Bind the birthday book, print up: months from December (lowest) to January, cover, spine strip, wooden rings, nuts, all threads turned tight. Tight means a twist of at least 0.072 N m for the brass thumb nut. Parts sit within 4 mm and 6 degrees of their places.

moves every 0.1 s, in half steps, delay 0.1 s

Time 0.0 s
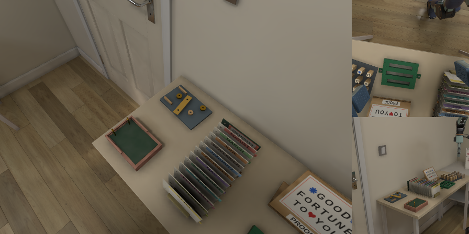C559 R535578211501600500406500533138e453475218

hold
B501501500
B503504500
B506507500
B509511500
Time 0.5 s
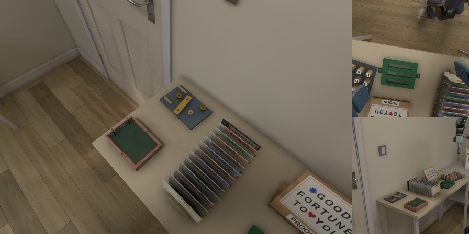C559 R534578212501600500406500533138e453475219

B512515500
B514519499
B517521499
B519524500
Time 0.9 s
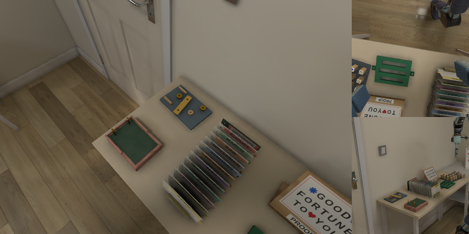C559 R530578219501600500406500533138e449475226

B522527500
B524530499
B526532499
B526534499
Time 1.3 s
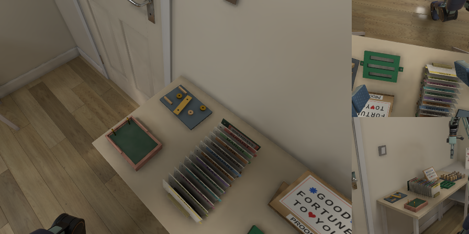C559 R520578235501600500406500533138e439475242

B528535500
B529537500
B530537499
B530538499
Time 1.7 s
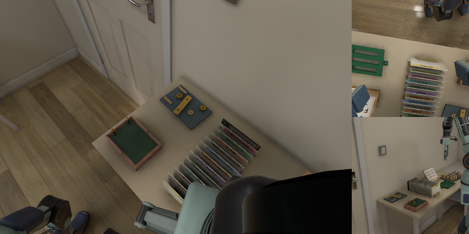C559 R511578250501600500406500533138e430475255

B531538499
B530538499
B529537499
B529537500
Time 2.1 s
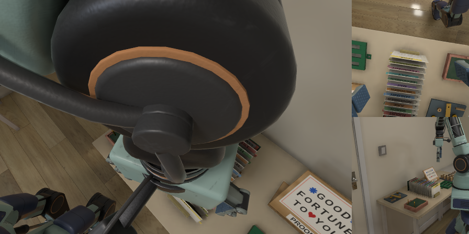C559 R499578268501600500406500533138e419475273

B528535500
B528534499
B526532499
B523529499
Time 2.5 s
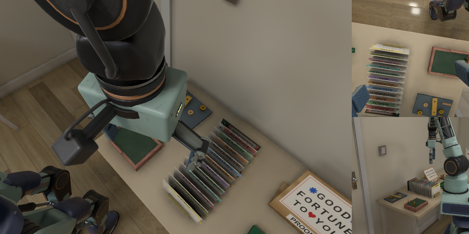C559 R489578284501600500406501534138e409475290

B521527500
B519524500
B517522500
B515518499
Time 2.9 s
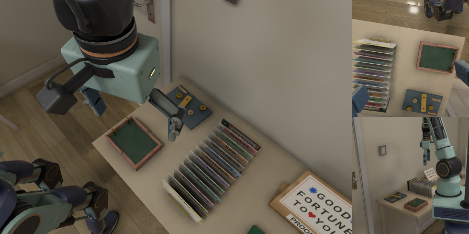C559 R481578297501600500406501534138e401475303

B512515499
B509511500
B506508500
B503504500
